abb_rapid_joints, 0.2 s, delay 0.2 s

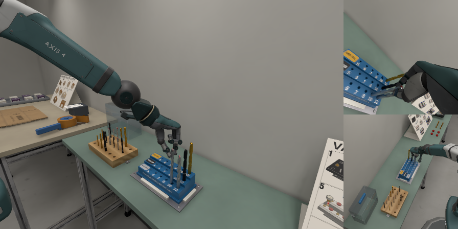R joints 48 16 112 8 -22, 441 -418 169, -7 -26 -96, 86 -50 7, 0, tips 15 35 124, 16 55 126, 7 45 63. Torso joints 618. Base. Camera 15 -613 460, 85 40 -33, 44 -90 2
MoveAbsJ [47.8,16.2,112.4,7.7,-22.3], vmax, fine, tool0;
g_MoveTo 0.0;
Set_thumb [15.1,34.8,124.2];
Set_index [16.1,54.8,125.9];
Set_middle [6.5,44.7,62.9];
Set_torso [617.8];
Set_base [0.0,0.0,0.0];

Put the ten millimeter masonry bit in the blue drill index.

MoveAbsJ [47.9,17.5,112.0,6.9,-22.4], vmax, fine, tool0;
Set_thumb [15.9,42.4,121.7];
Set_index [17.1,47.6,122.8];
Set_middle [6.5,44.7,62.8];
Set_base [0.2,0.0,0.0];
